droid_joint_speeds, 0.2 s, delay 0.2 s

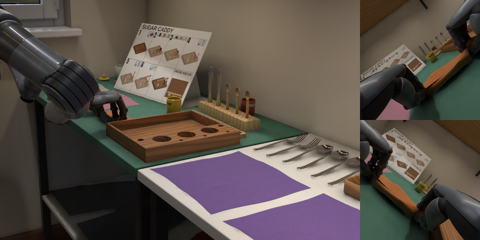R joints 34 65 -84 132 -30 -68 103, 462 -92 827, 45 8 -89, 88 12 46, 0, tips 15 37 122, 24 49 125, 6 51 126, -13 48 121. L joints 46 63 -96 130 -29 -73 109, 465 79 824, 47 -6 -88, -87 13 -48, 0, tips 16 -40 121, 24 -54 126, 6 -54 125, -13 -48 121. Torso joints 599. Base. Camera -118 -1432 1264, 50 82 -29, 86 -51 2

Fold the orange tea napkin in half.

[-0.01, 0.00, 0.00, 0.03, -0.01, -0.02, -0.01, 1.00, -0.020, -0.104, 0.071, 0.009, 0.109, 0.057, 0.000, 0.061, 0.025, -0.005, 0.028, -0.002, -0.01, 0.01, 0.00, 0.04, -0.01, -0.03, -0.01, 1.00, -0.016, 0.111, 0.071, 0.005, -0.108, 0.049, 0.000, -0.053, 0.025, -0.004, -0.034, 0.002, 0.000, 0.000, 0.000, 0.00]
